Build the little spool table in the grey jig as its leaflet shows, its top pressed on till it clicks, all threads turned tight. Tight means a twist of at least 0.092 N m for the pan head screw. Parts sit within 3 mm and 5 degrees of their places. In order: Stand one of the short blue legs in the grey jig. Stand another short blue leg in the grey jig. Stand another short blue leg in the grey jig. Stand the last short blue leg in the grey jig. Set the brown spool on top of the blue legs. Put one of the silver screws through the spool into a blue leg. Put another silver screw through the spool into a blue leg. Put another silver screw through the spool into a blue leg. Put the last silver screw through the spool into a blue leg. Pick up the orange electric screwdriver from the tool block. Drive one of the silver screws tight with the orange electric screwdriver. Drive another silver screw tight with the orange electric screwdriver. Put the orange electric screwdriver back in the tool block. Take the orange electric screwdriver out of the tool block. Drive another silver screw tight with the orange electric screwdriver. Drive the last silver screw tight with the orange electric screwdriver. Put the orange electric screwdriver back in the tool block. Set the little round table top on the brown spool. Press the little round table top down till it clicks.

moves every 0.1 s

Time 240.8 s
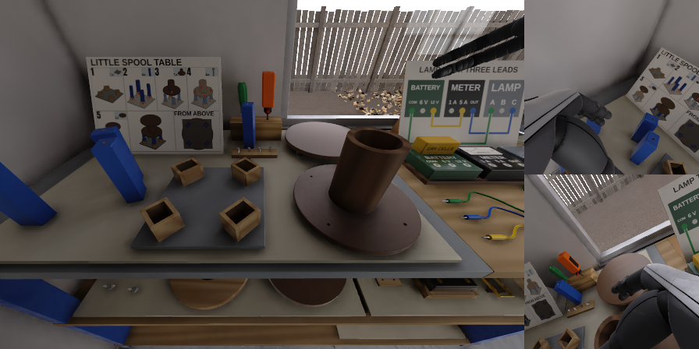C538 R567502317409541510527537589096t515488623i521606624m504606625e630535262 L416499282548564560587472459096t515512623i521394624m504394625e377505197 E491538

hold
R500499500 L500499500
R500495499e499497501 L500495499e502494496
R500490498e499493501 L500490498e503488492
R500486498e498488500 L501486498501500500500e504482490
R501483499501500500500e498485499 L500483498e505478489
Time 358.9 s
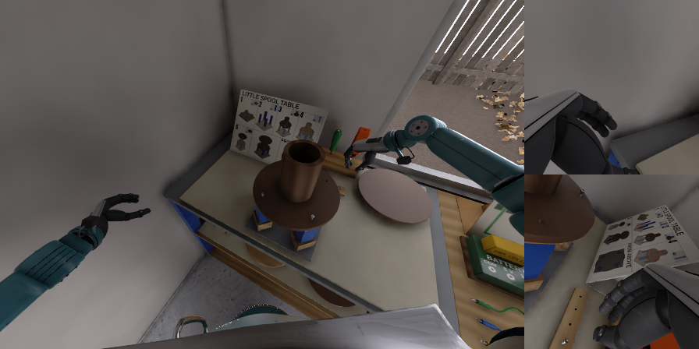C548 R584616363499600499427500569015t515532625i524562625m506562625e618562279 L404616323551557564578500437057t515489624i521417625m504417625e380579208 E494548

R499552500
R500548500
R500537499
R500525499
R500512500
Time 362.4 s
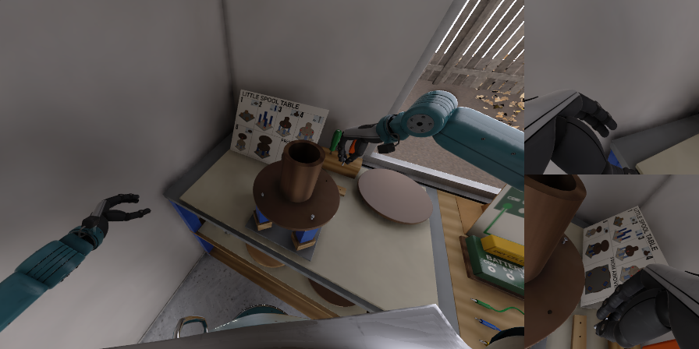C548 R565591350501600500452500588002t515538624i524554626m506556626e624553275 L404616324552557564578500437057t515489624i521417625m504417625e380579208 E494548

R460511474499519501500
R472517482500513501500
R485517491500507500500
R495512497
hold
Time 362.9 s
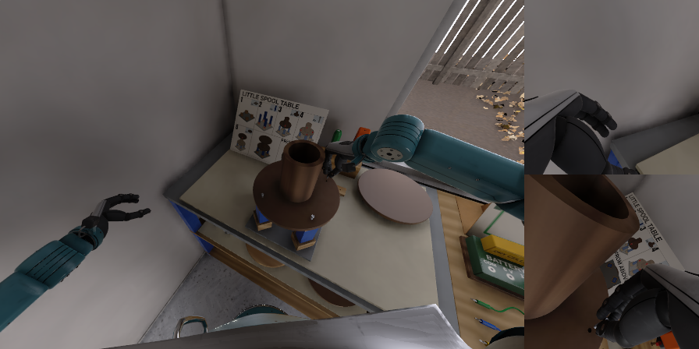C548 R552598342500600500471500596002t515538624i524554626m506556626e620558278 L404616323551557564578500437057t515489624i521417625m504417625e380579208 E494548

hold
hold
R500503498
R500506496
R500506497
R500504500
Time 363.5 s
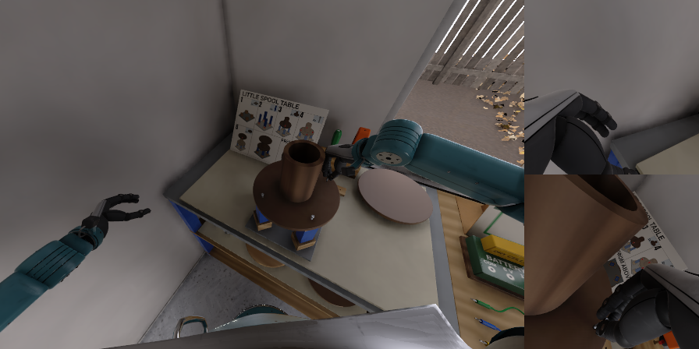C548 R552600341500600500471500596002t515538624i524554626m506556626e621559277 L404616324552557564578500437057t515489624i521417625m504417625e380579208 E494548

R500503502
R501503502
R501504501
R500505500
R499504500
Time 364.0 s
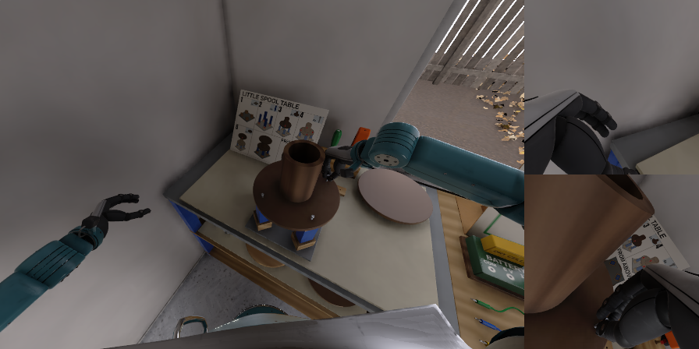C548 R553602342500600500471500596002t515538624i524554626m506556626e620560277 L404616324552557564578500437057t515489624i521417625m504417625e380579208 E494548

hold
hold
hold
R501503500
R501506500
Rt500501500i500499500m500499500
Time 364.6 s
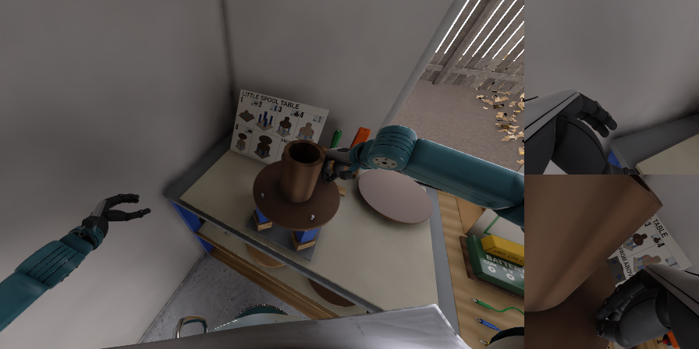C548 R553604342500600500471500596002t515538624i524554626m506556626e620560277 L404616324552557564578500437057t515489624i521417625m504417625e380579208 E494548

R500502500t500499500i500501500m500501500
Rt500498500i500502500m500502500
Rt500498500i500503500m500503500
Rt500497500i500503500m500503500
Rt500494500i500507500m500505500
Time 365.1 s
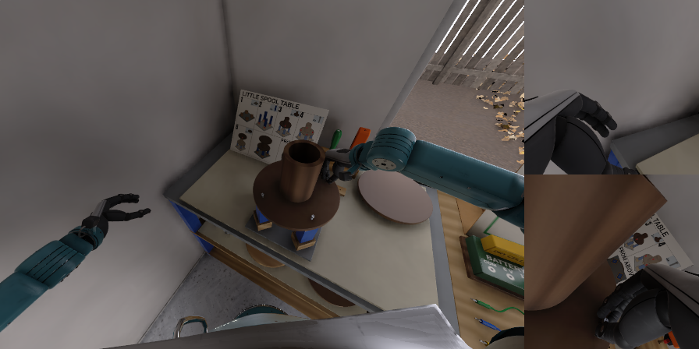C548 R553604342500600500471500596007t515536625i524557626m506559626e620561277 L404616324552557564578500437057t515489624i521417625m504417625e380579208 E494548

Rt500495500
hold
hold
R500498500
R500490500
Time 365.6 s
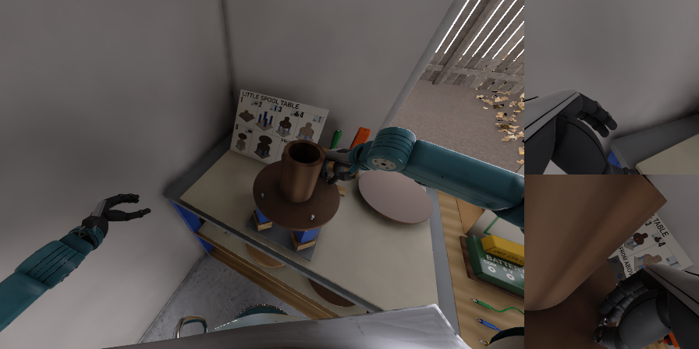C548 R553604342500600500471500596016t515531625i524562626m506563626e620560277 L404616324552557564578500437057t515489624i521417625m504417625e380579208 E494548

R501481501501501500500t501498500i500502500m500502500
R505474506501503500500t500493500i500507500m500507500
R511473513500505500500
R521474524499510500500t500495500
R528477533500514500500
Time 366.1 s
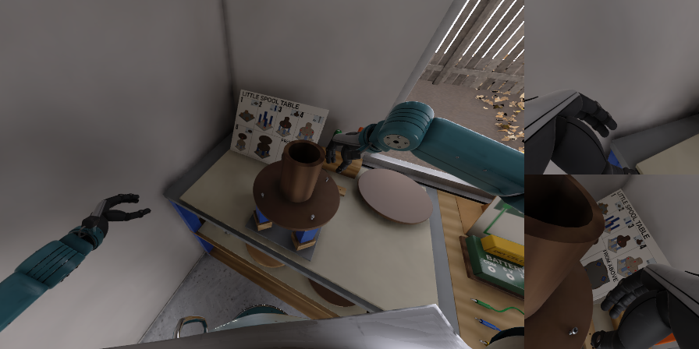C548 R558592347500600500479500598029t515525625i524569626m506569626e620557279 L404616324552557564578500437057t515489624i521417625m504417625e380579208 E494548

R533480538500516500500
R535483540500517500500
R536487541500518500500
R537491542501518499500e488493517
R537493542501518499500
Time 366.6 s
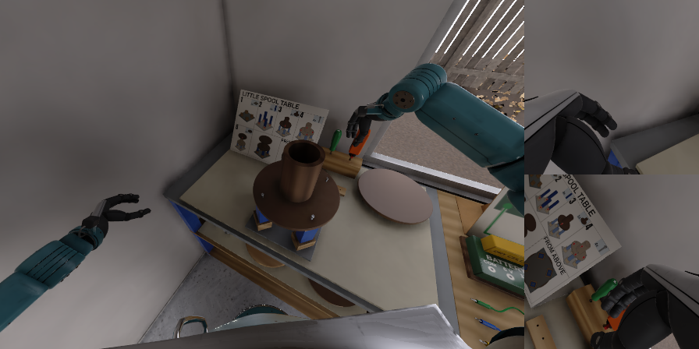C548 R576583368500600500510500600030t515524625i524569626m506570626e615554287 L404616324551557564578500437057t515489624i521417625m504417625e380579208 E494548

R537493542501518500500
R537492543501519500500
R536493542501518499500
R532500538500516499500
R526510531501513499500
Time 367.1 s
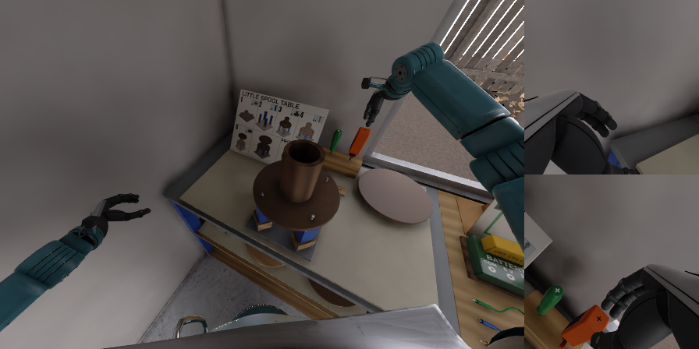C548 R595580390499600499541501591030t515524625i524569626m506570626e603549299 L404616323551558564578500437057t515489624i521417625m504417625e380579208 E494548

R516518519501508499500
R507520507
R502513502501501499500
hold
R500501500
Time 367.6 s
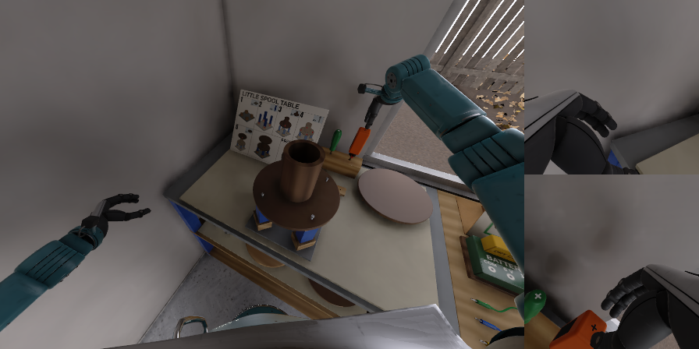C548 R599587395500600500548500588030t515524625i524569626m506570626e598550301 L404616323551557564578500437057t515489624i521417625m504417625e380579208 E494548

hold
hold
hold
hold
Rt500496501i500505501m500502500
Rt500485502i500517502m500511502
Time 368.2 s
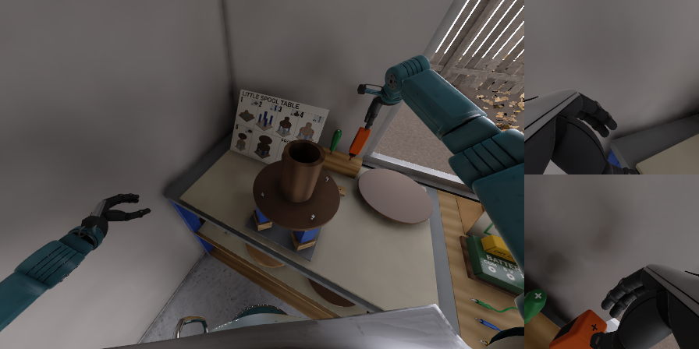C548 R599587395500600500548500588034t515523625i524572626m507571626e598550301 L404616323552557564578500437057t515489624i521417625m504417625e380579208 E494548

Rt500473500i498529500m499524501
Rt500469498i497529498m498527501
Rt500476497i497520496m498526498
hold
Ri500504499
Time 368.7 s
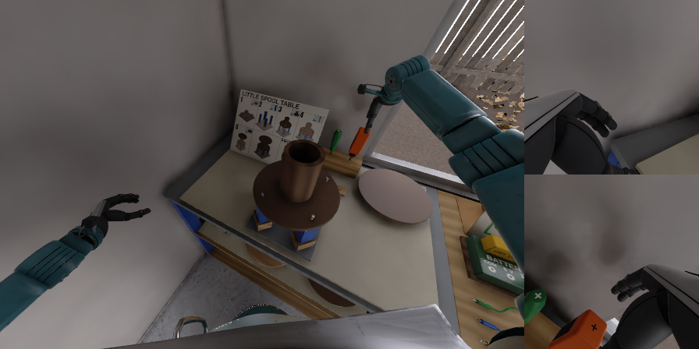C548 R599587395500600500548500588096t515489623i521605624m505605626e598550301 L404616323552557564578500437057t515489624i521417625m504417625e380579208 E494548

hold
hold
hold
R500509500t500507501i500497501m500497500
R500519501t500513501i500492501m500492500
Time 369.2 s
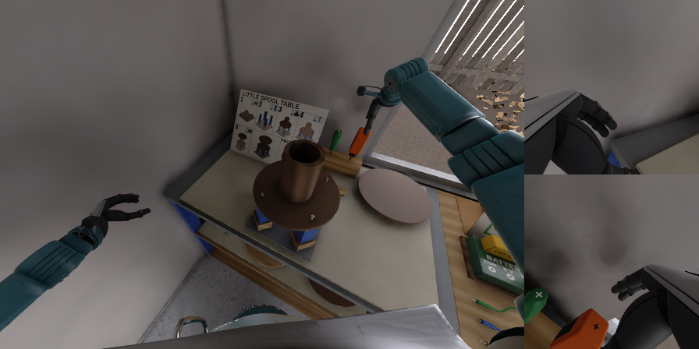C548 R599590395500600500547500588096t515491624i521605625m505604625e598551301 L404616323552557564578500437057t515489624i521417625m504417625e380579208 E494548

R501526501t500516501i500489501m500488500
R501528500500499500500t500513500i500487500m500488500
R500528500t500506500i500488500m500488500
R500529500i500494500m500494500
R499527500t501514500i500493501m500496500
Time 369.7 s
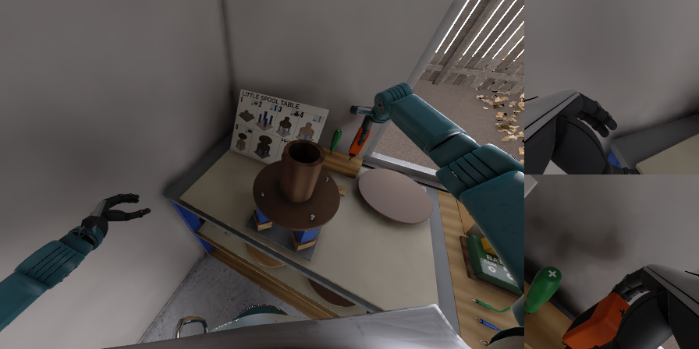C548 R599604395500600500547500588067t515506624i521588625m505588625e597557300 L404616323552557564578500437057t515489624i521417625m504417625e380579208 E494548

R499524500t500504500i500498500
R500520500t500505500i500497500m500498500
R501517500t500512499i500490499m500493499
R500510500t500497500i500499500m499497500
hold
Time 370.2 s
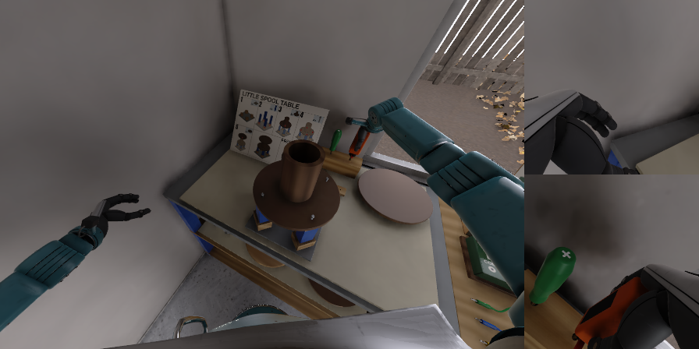C548 R599613395500600500547500588051t515516624i521581625m504583625e595561300 L404616323552557564578500437057t515489624i521417625m504417625e380579208 E494548

Rt500490500
Rt500502500i500496500m500497500
Ri500495500m500495500
hold
Rt500505500i500495500m500495500
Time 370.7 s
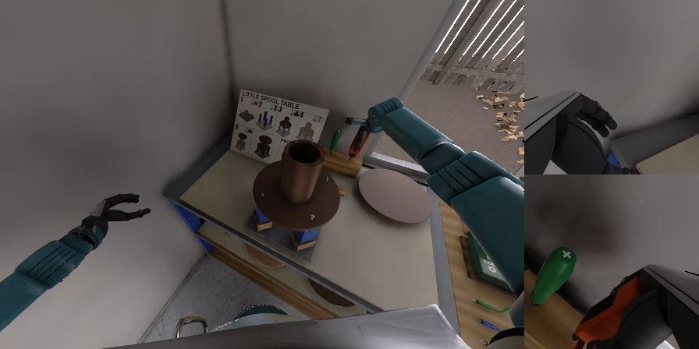C548 R599613395500600500547500588050t515515624i521579626m504580625e595561300 L404616323552557564578500437057t515489624i521417625m504417625e380579208 E494548

Rt500504500i500495500m500495500
Rt500504500i500494500m500495500
Rt500504500i500494500m500495500
Rt500504500i500499500m500495500
Rt500499500m500498500
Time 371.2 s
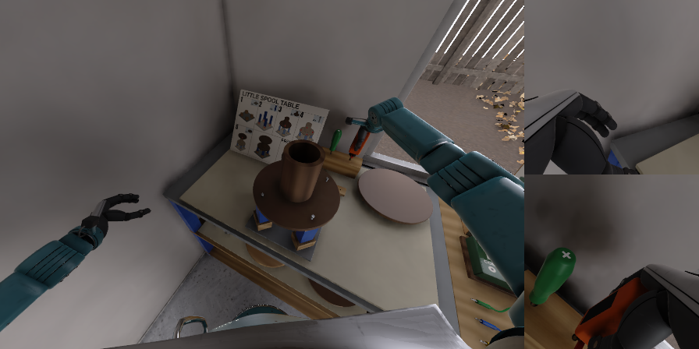C548 R599613395500600500547500588040t515519625i521574626m504574626e595561300 L404616323552557564578500437057t515489624i521417625m504417625e380579208 E494548

Rt501515497i500488497m500495498
Rt502531490i499476493m501490496
Rt504543483i499469489m501485495
R500499500
R500493500t504542483i499469489m500484495
R500486500e504491500
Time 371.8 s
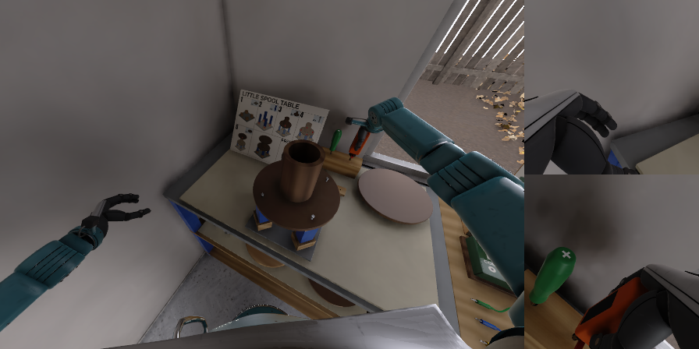C548 R599612395500600500547500588036t515522624i522572625m504573625e595561300 L404616323551557564578500437057t515489624i521417625m504417625e380579208 E494548

R500479500
R500475499
R500471500
R500467500t506542482
R499468499
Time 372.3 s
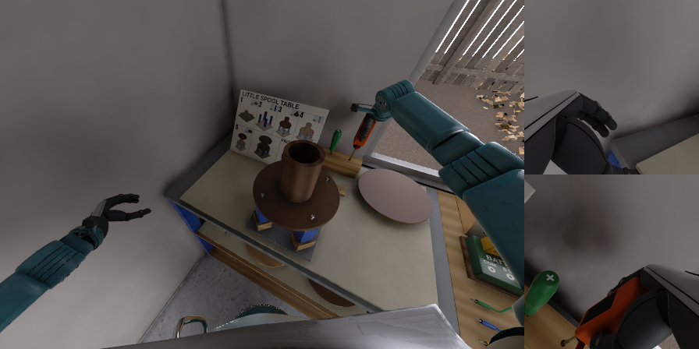C548 R599599395500600500547500588035t515522624i524571625m504573625e598555300 L404617323551557564578500437057t515489624i521417625m504417625e380580208 E494548

R499470498
R496464495500498500500
R491456489500495500500
R481455480500491500500
R474461471499488500500e521490487
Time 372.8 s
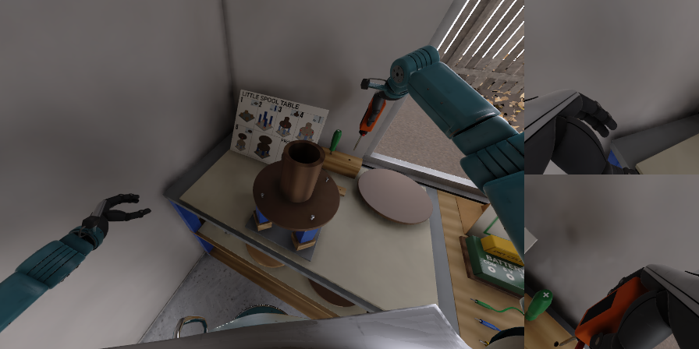C548 R595580390500600501540499591035t515522624i524572625m504573625e603549299 L404617324552557564578500437057t515489624i521417625m504417625e380580208 E494548

R469469465499485500500
R466475462499484500500
R464482460500483500500t507542482
R463487459499482501500
R462492458499481501500
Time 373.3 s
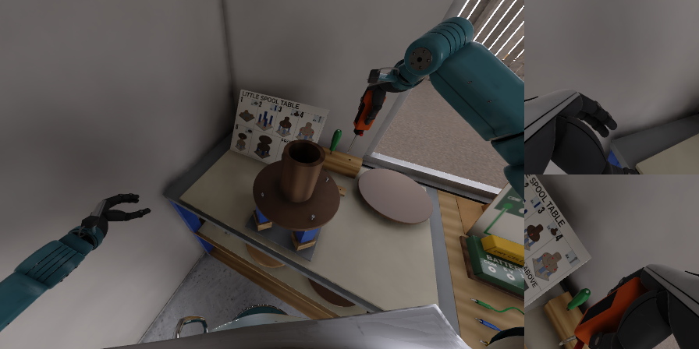C548 R577567370501600501512499599035t516522624i524572625m504572625e613548291 L404616323552557564578500437057t515489624i521417625m504417625e380579208 E494548

R461494458499481501500
R462492458499482500500
R463490458499482500500
R466488462499483501500e504495497
R471490468499486501500
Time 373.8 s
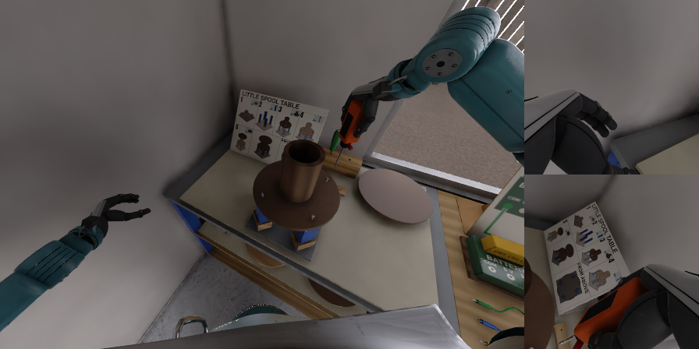C548 R558563349501600501480500598035t517522624i524572625m504572625e617547287 L404616323552557564578500437057t515489624i521417625m504417625e380579208 E494548

R480500479499491501500
R489509490499495501500
R496509497
hold
R500500500
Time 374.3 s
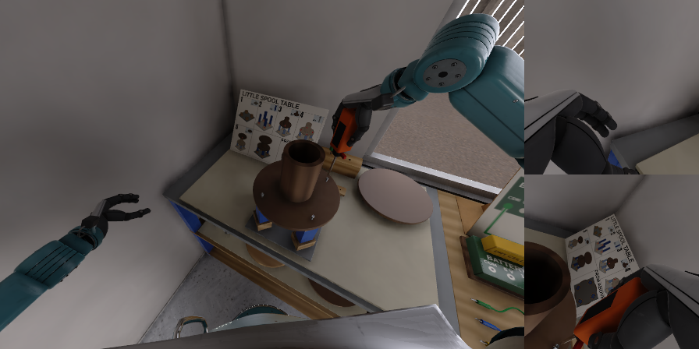C548 R553565343500600500471500596035t517522624i524572625m504572625e617548286 L404616323552557564578500437057t515489624i521417625m504417625e380579208 E494548

hold
hold
R501502500501500499500
R502505499
R501505498501500499500
hold
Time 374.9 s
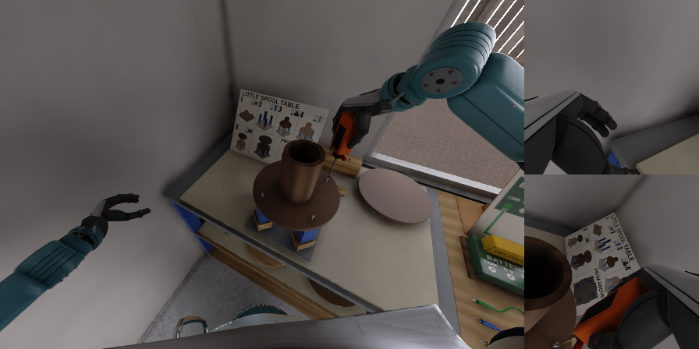C548 R553567342501600501471499596035t517522624i524572625m504572625e618549285 L404616323552557564578500437057t515489624i521417625m504417625e380579208 E494548

hold
hold
R500500500
R500503501
R499505501
R499506500
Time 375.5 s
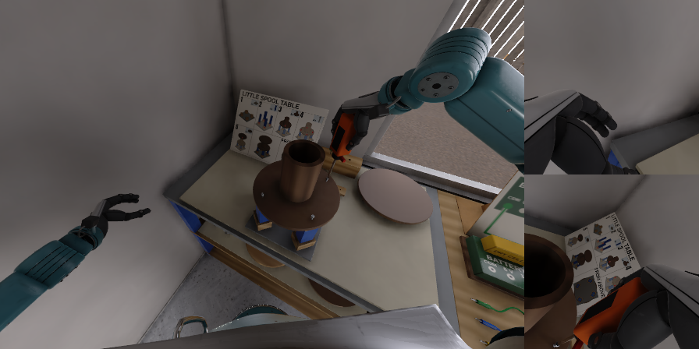C548 R553568343501600501471499596035t517522624i524571625m504572625e618549285 L404616323552557564578500437057t515489624i521417625m504417625e380579208 E494548

R500508500
R501508500500501500500
hold
R500508500
hold
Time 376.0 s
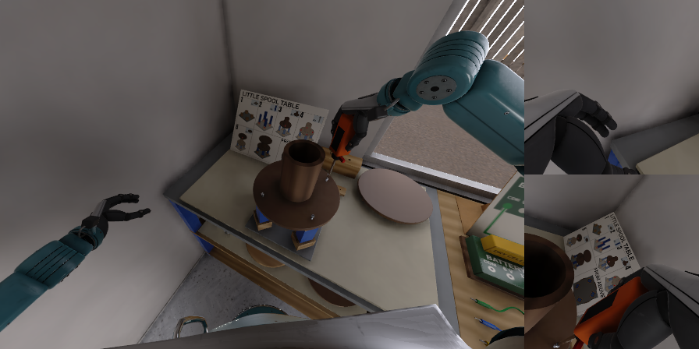C548 R553568343501600502472499596035t517522624i524571625m504572625e618549285 L404616324552557564578500437057t515489624i521417625m504417625e380579208 E494548

R500508500
R500508500499501500500
hold
Ri496469488
R500508500500501499500
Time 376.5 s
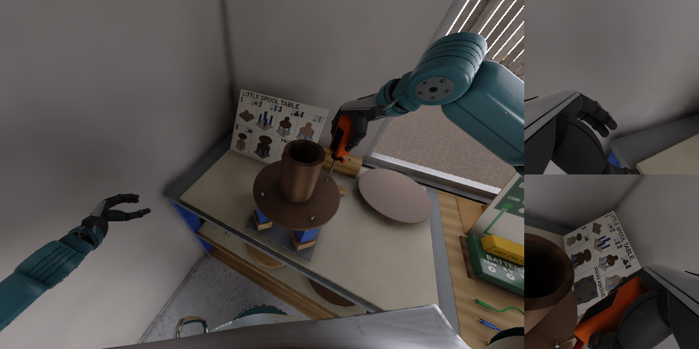C548 R553569343501600501473499596035t517522624i522572625m504572625e618550285 L404616324552557564578500437057t515489624i521417625m504417625e380579208 E494548

hold
Ri504470490
R501507501500501500500
R501508501t500542482m502488495
hold
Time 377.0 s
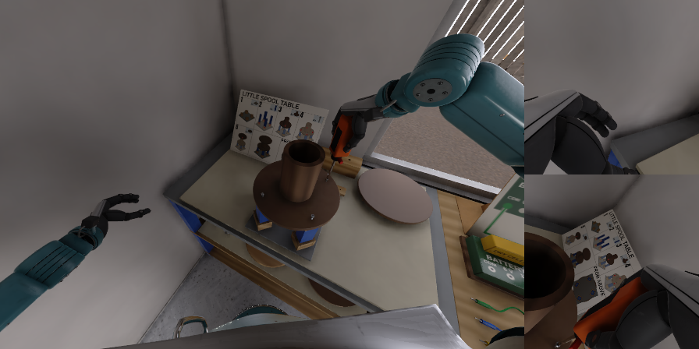C548 R553569343501600501474499597035t520521624i520572625m504570625e618550285 L404616324552557564578500437057t515489624i521417625m504417625e380579208 E494548

Rt499542482i499469489
hold
R501508500500501500500
hold
R501507500500501499500
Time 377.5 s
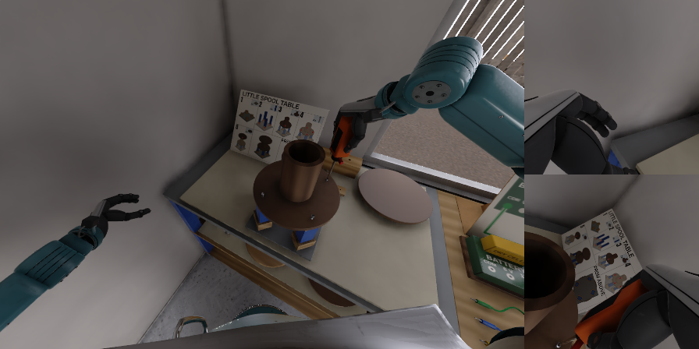C548 R553570343501600501475499597035t518521624i516572625m503570625e618550285 L404616324552557564578500437057t515489624i521417625m504417625e380579208 E494548

R500508501t500542482
hold
hold
R501507500500501500500
R501508500t500542482
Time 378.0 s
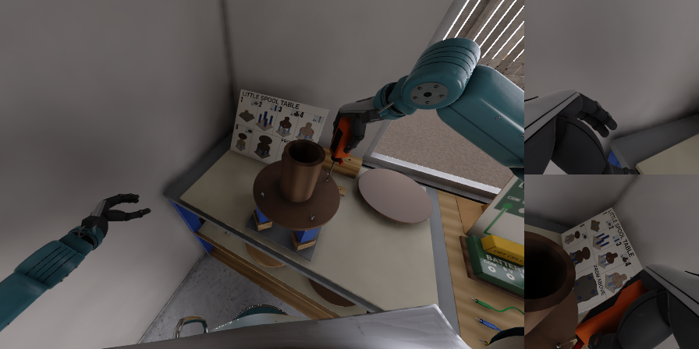C548 R553570343501600501476499597035t516521624i516571625m503571625e618550285 L404616324552557564578500437057t515489624i521417625m504417625e380579208 E494548

R501508500500501499500
hold
hold
R501507500500501499500
R501508500
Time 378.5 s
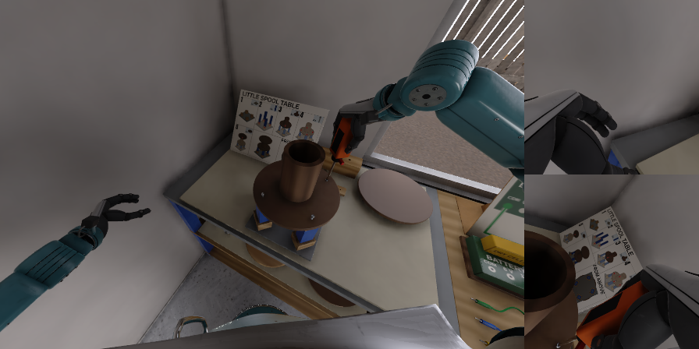C548 R553571343501600501477499597035t513521624i516571625m503572625e617550285 L404616324552557564578500437057t515489624i521417625m504417625e380579208 E494548

hold
R501508500
R501508500499501500500
Rt513542484m501483494
R501499501500500500500t520543485i503475491
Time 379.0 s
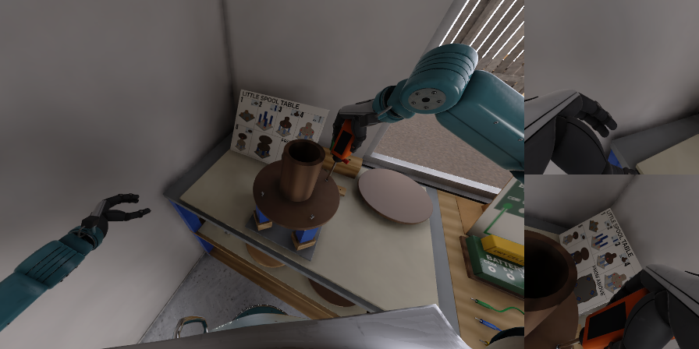C548 R553571343500600503476497597033t495521621i517565624m505572624e618551285 L404616324552557564578500437057t515489624i521417625m504417625e380579208 E494548

Rt526544484i503479492
Rt528545484
hold
Rt528545483i499481493m498484495
Rt529546482
Rt530546482
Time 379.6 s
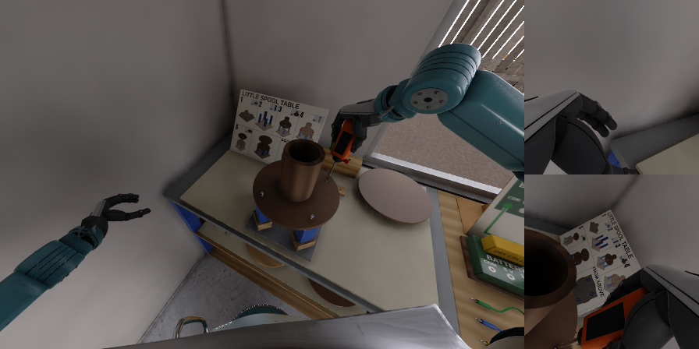C548 R553571343500600503475497597033t498520622i522564624m506572624e618551284 L404616323551557564578500437057t515489624i521417625m504417625e379579208 E494548

Rt531547481
hold
R499500500499501500500
R499500500499495500500
R500500501499488500500t530547480i498479492m497483494
